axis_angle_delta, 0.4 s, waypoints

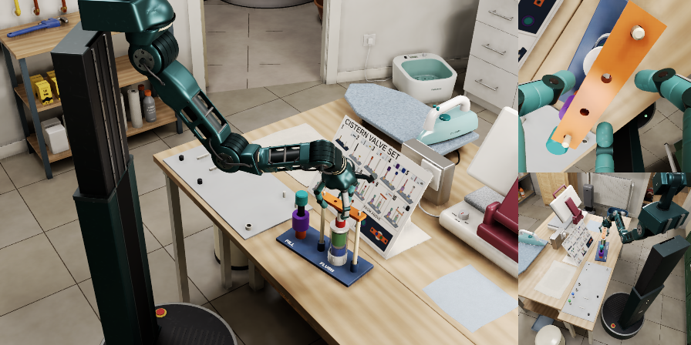R 590 -22 230, 4 8 -100, -60 -79 -9, 64, tips 0 -40 153, 35 20 153, -35 20 153. Base. Camera 620 -1556 1431, -14 80 -58, 99 16 -1

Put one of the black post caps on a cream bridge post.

position: -3.9 2.7 3.4; rotation: -0.09 -0.03 1.00 5.7; gripper: 3.9; thumb: 0.0 1.3 0.0; index: -1.2 -0.6 0.0; middle: 1.2 -0.6 0.0
base: 0.0 0.0 0.0
